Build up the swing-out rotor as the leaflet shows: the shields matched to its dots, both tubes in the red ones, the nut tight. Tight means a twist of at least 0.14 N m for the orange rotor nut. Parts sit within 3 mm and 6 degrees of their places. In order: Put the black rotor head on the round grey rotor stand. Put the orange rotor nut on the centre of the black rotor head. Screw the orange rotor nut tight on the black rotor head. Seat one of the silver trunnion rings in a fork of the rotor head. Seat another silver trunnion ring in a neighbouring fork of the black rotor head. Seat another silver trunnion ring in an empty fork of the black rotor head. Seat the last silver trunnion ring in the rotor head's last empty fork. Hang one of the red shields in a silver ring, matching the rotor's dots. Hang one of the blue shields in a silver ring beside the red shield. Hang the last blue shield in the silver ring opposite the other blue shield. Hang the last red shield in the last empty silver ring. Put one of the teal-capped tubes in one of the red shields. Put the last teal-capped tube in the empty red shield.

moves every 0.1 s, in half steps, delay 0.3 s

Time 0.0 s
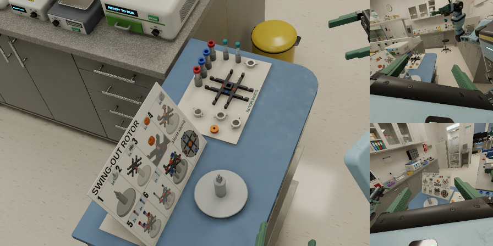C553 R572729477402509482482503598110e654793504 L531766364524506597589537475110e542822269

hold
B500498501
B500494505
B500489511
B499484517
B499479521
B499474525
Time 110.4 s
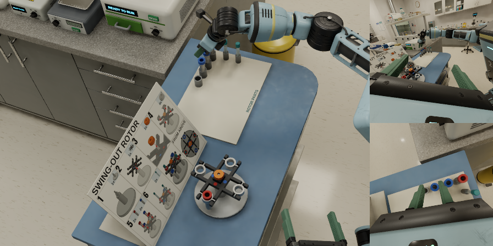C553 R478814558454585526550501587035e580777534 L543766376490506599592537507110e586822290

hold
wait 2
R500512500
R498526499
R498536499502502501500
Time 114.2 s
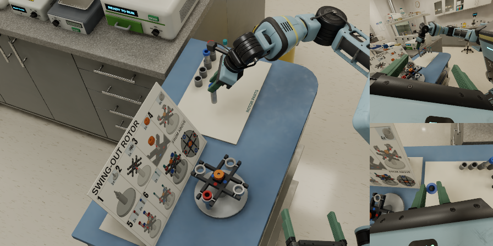C553 R489798496446584508513499599027e580771534 L543766376490506599592537506110e586822290

R521492388500478500500
R520492390500478500500
R519494389500480500500
R519494389500480500500e462484453
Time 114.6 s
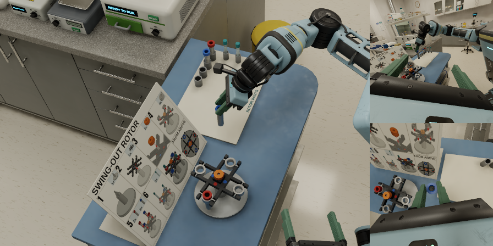C553 R493796472446584499497499600027e574769528 L543766376490506599592537506110e586822290

R520492390500480500500e464480450
R521490388500478500500
R522494391500478500500
R520494396500480500500
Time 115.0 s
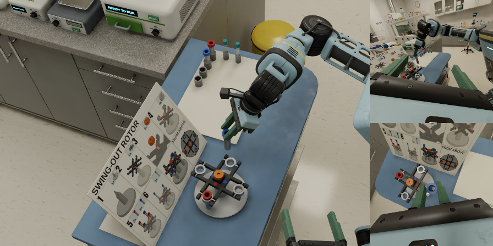C553 R497795451446584492484499599027e568767521 L543765376490506599592538506110e586822290

R516504414500484500500
R512514436497488501500
R507520464
R502520488500498500500
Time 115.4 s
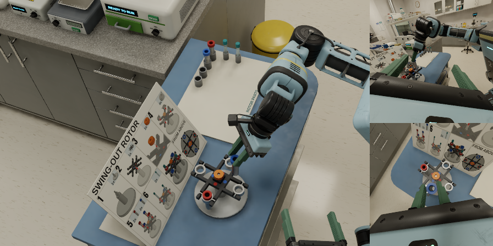C553 R502794426449584484468499595027e558764505 L543766376490506599592537507110e586822290

R501512498
hold
R500500500
hold
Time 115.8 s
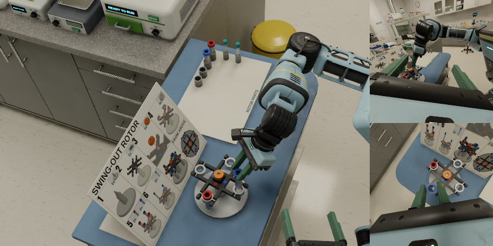C553 R503798421449584482465499594027e557766503 L543766376490506599592537506110e586822290

hold
R499502502
R497506501499502497500
R497508501
R498510499499502497500
R498510499e501500503
R500510500e501500503
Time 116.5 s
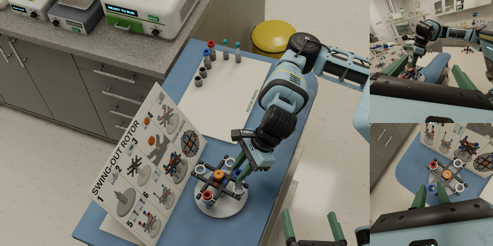C553 R503798421449584482466500594027e556767503 L543766376490506599592537507110e586822290

R500510500e501500503
R500512500
R500510500
R500510500
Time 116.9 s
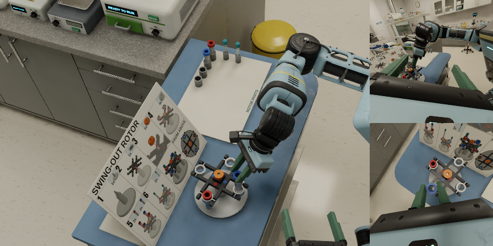C553 R503801421450585482467501594027e556767503 L543766376490506599592537507110e586822290

R500508500
hold
hold
hold
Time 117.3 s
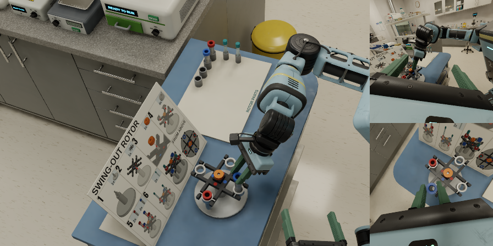C553 R503803421450585482467501594027e556768503 L543766376490506599592537507110e586822290

R500512500
R500528500
R502546501
R502554501
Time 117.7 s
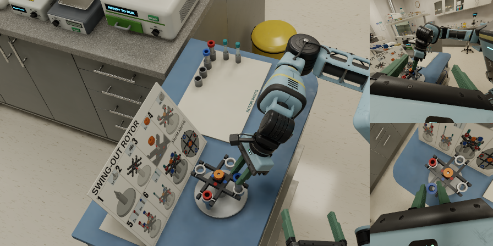C553 R503804421450585482467501594027e556768503 L543766376490506599592537507110e586822290

R501548498
R500538500
R502526501
R502516501
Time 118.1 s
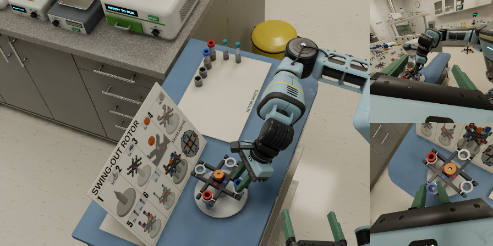C553 R503814421450585482467501594027e556773504 L543766376490506599592537506110e586822290

R500506500
R500502500
hold
hold
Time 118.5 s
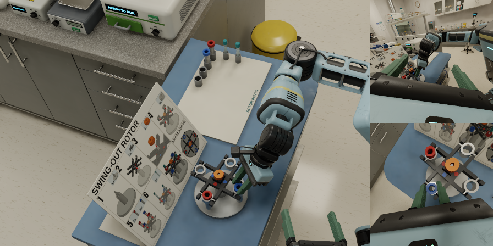C553 R503819421450585482466501594027e556776504 L543766376490506599592537507110e586822290

hold
R500500500498500499511
hold
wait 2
R499492502
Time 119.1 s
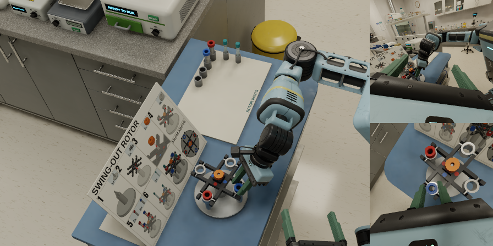C553 R503819421450585481467502594038e556776504 L543766376490506599592537507110e586822290

R499478504
R497468525500506500497
R493470557502512501500
R487478585500516500500e531484553
R485492601500518500500
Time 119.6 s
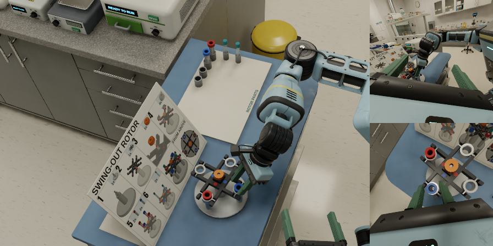C553 R503816422450585481467502594037e557775506 L543766376490506599592537507110e586822290

R485500606500518500500
R485504608500520500500
R484502605500520500500
R485502608502520501500
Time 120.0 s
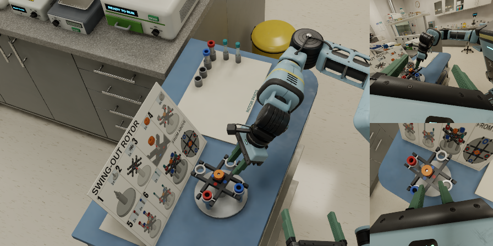C553 R500812441448585488479501598035e565774518 L543765376490506599592538506110e586822290

R485502606502518501500e543502544
R485504606500518500500e543498540
R485502606500520500500
R485502608500520500500
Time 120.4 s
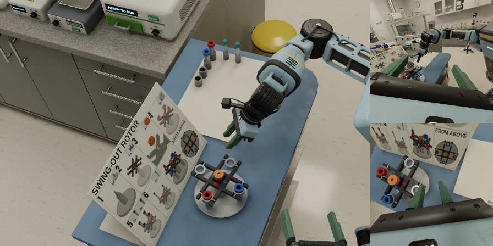C553 R497813461447584495492501600035e571775526 L543766376490506599592537507110e586822290

R485504606500520500500
R485502606502520501500
R485502606502520501500
R485502606500518500500
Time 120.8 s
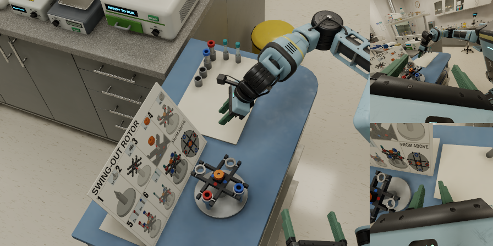C553 R494813485447585502506501600035e581776535 L543765376490506599592538507110e586822290

R485502606500518500500
R486502604500520500500e519498512
R485504606502520501500e512496507
R485502606502520501500e509500504
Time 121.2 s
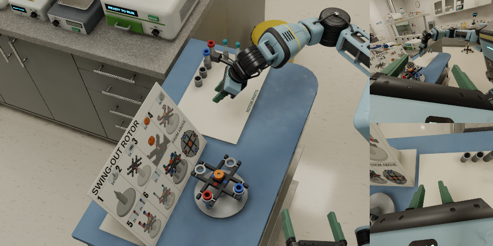C553 R491814508448584510521501598035e587778539 L543766376490506599592537507110e586822290

R485500606499520502500e504498501
R487506606500520500500
R488502605500520500500
R486498599502518501500
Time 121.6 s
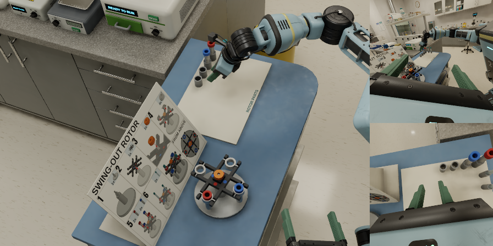C553 R487814531449584518535500594035e589777541 L543765376490506599592538507110e586822290

R487502589502516501500
R490502576502514501500
R491502557502510501500
R495502536500506500500
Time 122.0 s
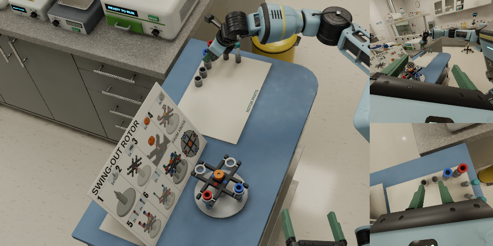C553 R484815555453584525548501588035e587778539 L543765376490506599592538507110e586822290

R497500518500504500500
hold
hold
R500500500
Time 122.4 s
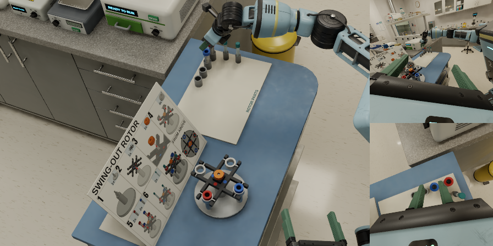C553 R483815568455584529555501583035e583778536 L543766376490506599592537507110e586822290

hold
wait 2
R500512500
R500526500
R499536502
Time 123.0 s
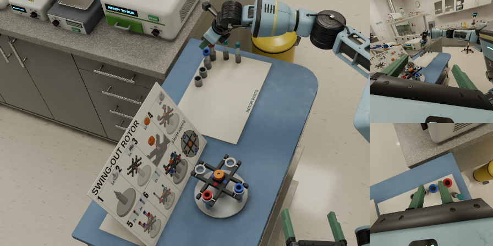C553 R483815569455584530556500583035e582777536 L543766376490506599592537507110e586822290

R499538502
R500532500
R500520500
R500510500
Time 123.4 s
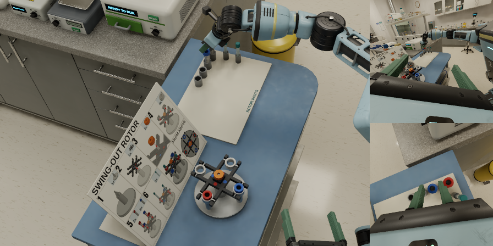C553 R483822569455584530556500583035e583780536 L543766376490506599592537507110e586822290

hold
hold
R500500500500500500486
hold
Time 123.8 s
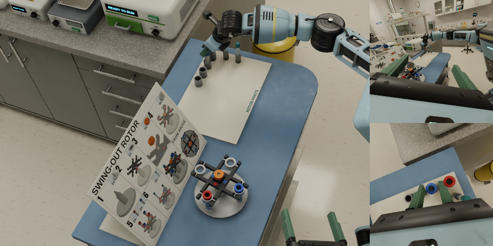C553 R483825569455584530556500583035e583781537 L543766376490506599592537507110e586822290

hold
hold
R500500500500500500492
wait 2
R500484500
R500464500
R501436498
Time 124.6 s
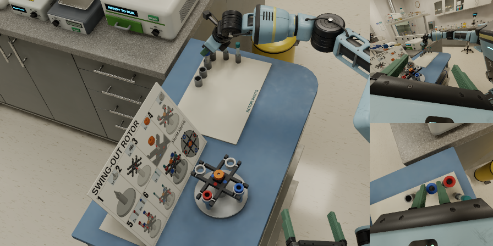C553 R483825569455584530556500583027e583781537 L543766376490506599592537507110e586822290

R501416492
R499406474500496500500
R497412452500492500500e500462496
R494436427502488501500
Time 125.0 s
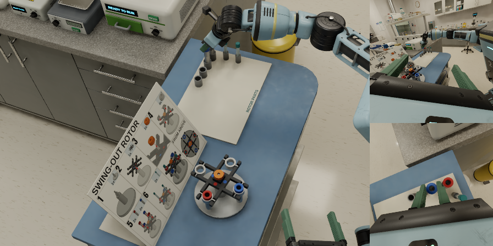C553 R483818569455584530556500583027e583779536 L543766376490506599592537506110e586822290

R493460407500484500500
R494480399500482500500
R493492395500482500500
R492496392500482500500
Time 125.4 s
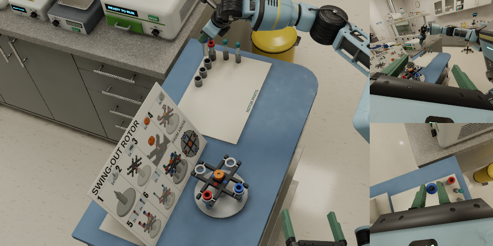C553 R482800559453584528551500586027e582772536 L543766376490506599593537506110e586822290

R492496392498480499500
R493496395498480499500
R493496395500482500500e482492485
R494496393500482500500e479488481
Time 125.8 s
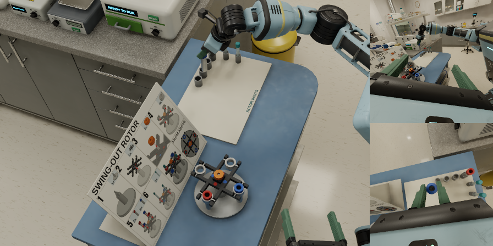C553 R480796533449584521537500593027e581771534 L543765376490506599592538506110e586822290

R492494392500482500500
R492494392500482500500
R493496395500480500500
R493498395500480500500
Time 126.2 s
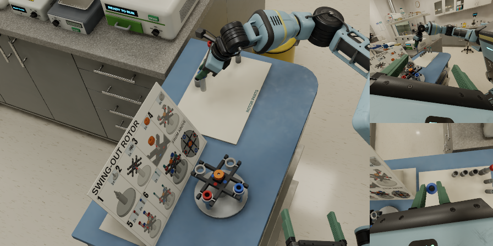C553 R479796509447584513524500597027e576769530 L543766376490506599593537506110e585823290

R494496393498482499500
R494496393498482499500
R493496395500482500500e468490456
R493494395500482500500e469484452
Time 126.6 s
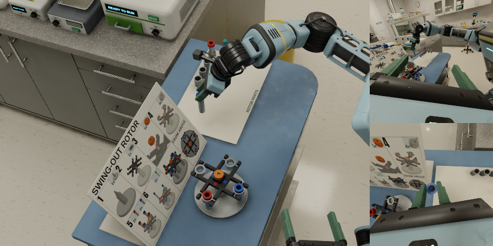C553 R477795486446584505510500600027e569768522 L543765376490506599592537506110e585822290

R495494395500482500500
R495498395500482500500
R495498402499482502500
R495506419499486502500
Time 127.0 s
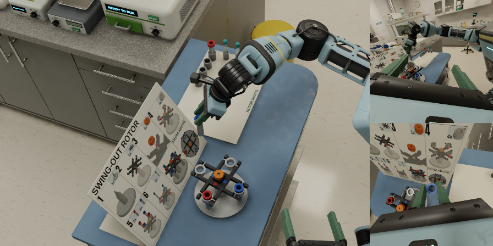C553 R476793462446584498496500600027e561766511 L543765376490506599592538506110e586822290

R497516441500490500500
R497520469500494500500
R500520489
R501512498
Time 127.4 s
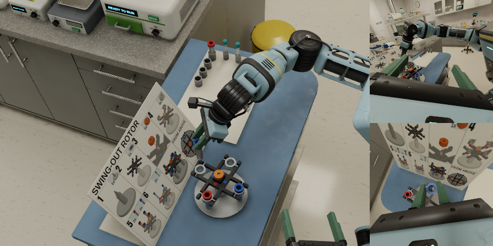C553 R475794444446584492485500599027e557766503 L543766376490506599592537507110e586822290

hold
hold
hold
hold
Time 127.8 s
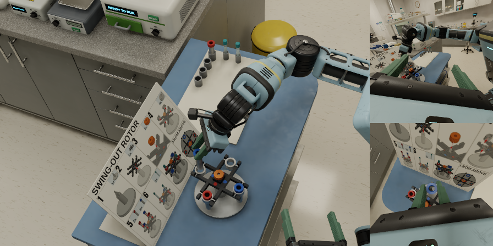C553 R475798440446584490483500598027e556768501 L543766376490506599592537506110e586822290

R499502502
R499506502501500498500
R498510499
R498510499503498499500
R500510500
R500510500
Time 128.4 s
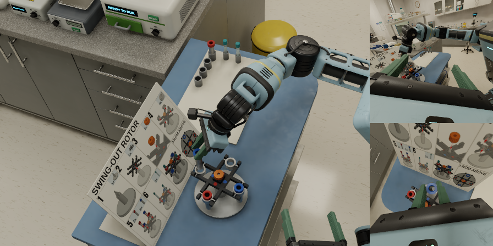C553 R475799440447584491483500598027e555768501 L543766376490506599592537507110e586822290

R500512500
R500512500
R500510500
R500510500
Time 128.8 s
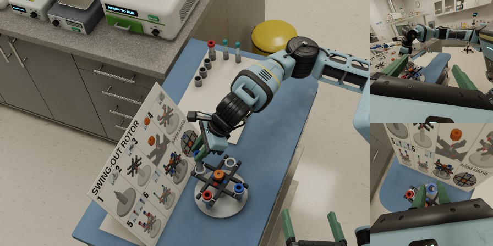C553 R474801440447585491482499598027e555769501 L543766376490506599592537507110e586822290

R500508500
hold
hold
hold
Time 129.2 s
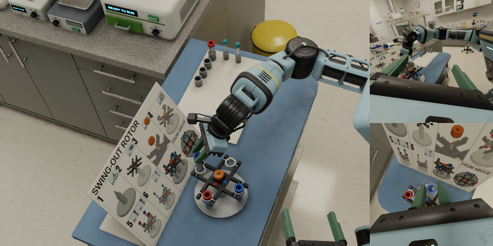C553 R475803440447585491482499598027e555770501 L543766376490506599592537507110e586822290

R500512500
R500528500
R502546501
R502552501
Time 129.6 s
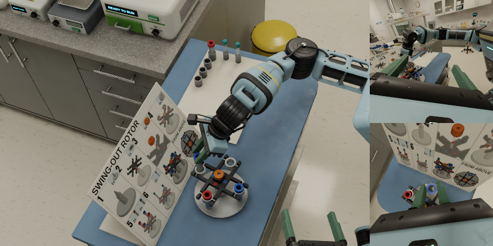C553 R475804440447585491482499598027e555770501 L543765376490506599592538507110e586822290

R500548500
R500538500
R500528500
R502518501
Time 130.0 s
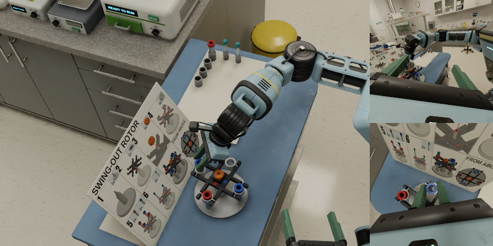C553 R475815440447585491482499598027e555776502 L543766376490506599592537506110e586822290

hold
R500500500
hold
hold
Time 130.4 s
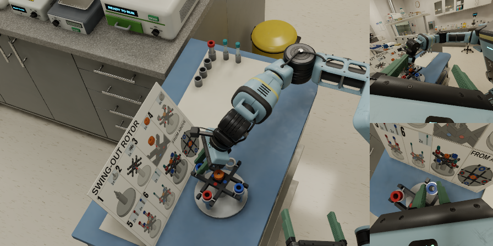C553 R475819440447584491482499598027e555778503 L543766376490506599592537507110e586822290

hold
R500500500500500500511
hold
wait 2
R500492500
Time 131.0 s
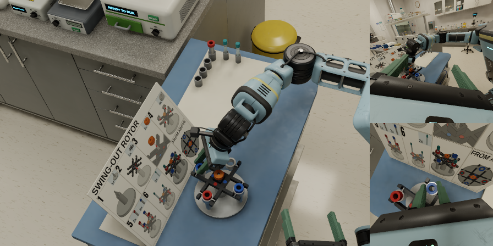C553 R475819440447585491482499598037e555778503 L543766376490506599592537507110e586822290

R500476504
R503466527500504500500e509478516
R506468562499512502500e521480540
R508476591499516502500e529492554
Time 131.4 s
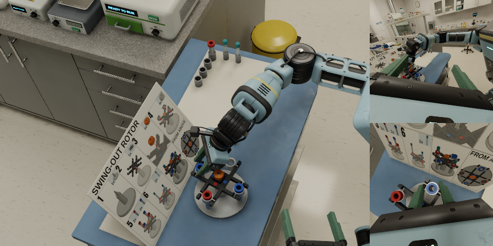C553 R475818440447585491482499598038e555777503 L543766376490506599592537507110e586822290

R509488606500518500500e539496562
R509496612500520500500
R509500611499520502500
R509502611499518502500
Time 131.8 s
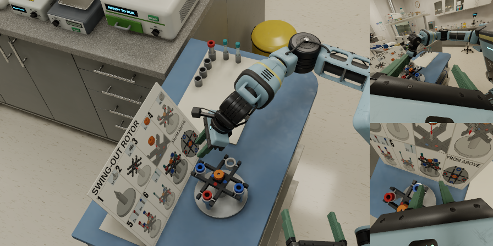C553 R476811458446584497493499600038e561774514 L543765376490506599592538506110e586822290

R509498611502518501500
R511500611502520501500
R511500611500520500500
R510500609499520502500e541498537
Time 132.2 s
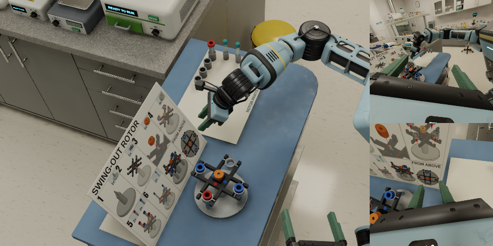C553 R478811483445583504507499600038e570775525 L543766376490506599592537507110e586822290

R509498611499520502500
R509498611502518501500
R509498611502518501500
R510500609499520502500
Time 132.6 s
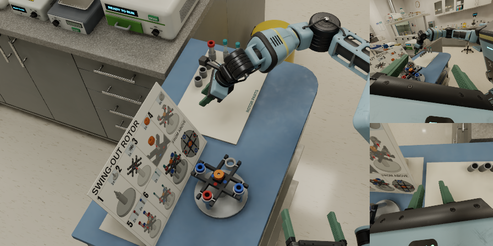C553 R480811504445583512520500598038e577776532 L543766376490506599592537507110e586822290

R512498609499520502500
R512498609502520501500
R511498611501520503500
R509500611501518503500e518496509
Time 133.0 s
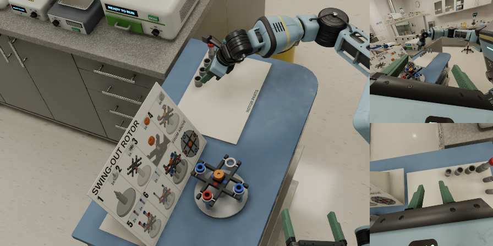C553 R483811531447582520536500593038e586777539 L543766376490506599592538507110e586822290

R512500609500518500500
R510498609499520502500
R511502607501520503500
R509504595502518501500
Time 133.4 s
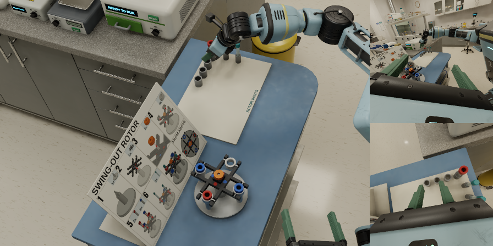C553 R485810556450582528549500587038e589776540 L543765376490506599592538507110e586822290

R508514574500514500500
R504520546
R502520522502504501500
R500516506
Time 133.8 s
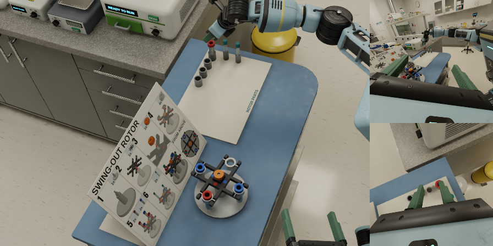C553 R487811575453582534559500581038e588777540 L543766376490506599592537507110e586822290

hold
hold
hold
hold
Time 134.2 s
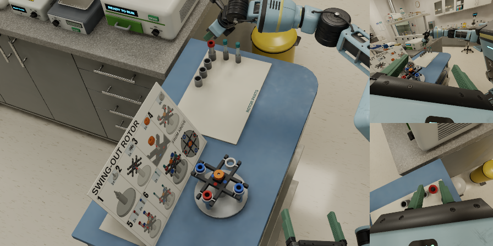C553 R487815579454581536561500579038e587778539 L543766376490506599592537507110e586822290

hold
R500512500
R501526498
R501536498
R500538500
R500534500
